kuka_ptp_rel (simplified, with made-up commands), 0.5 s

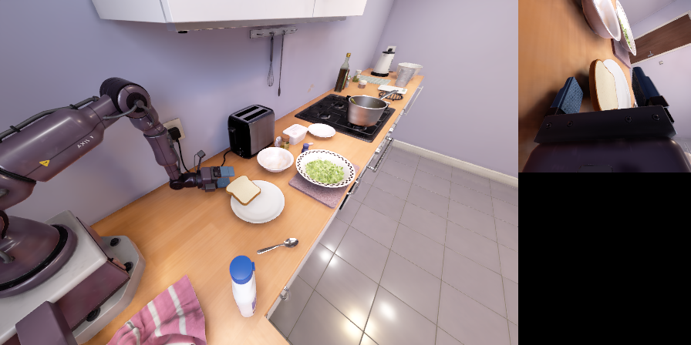R joints -3 69 5 109 -139 79 -73, 468 -61 958, 79 -57 -22, -5 -42 91, 80. Camera 138 -433 1432, 60 42 -68, 57 -82 0

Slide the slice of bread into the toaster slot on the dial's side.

PTP_REL {A1 1.90, A2 -0.92, A3 -2.43, A4 1.46, A5 -2.65, A6 -1.06, A7 2.13}
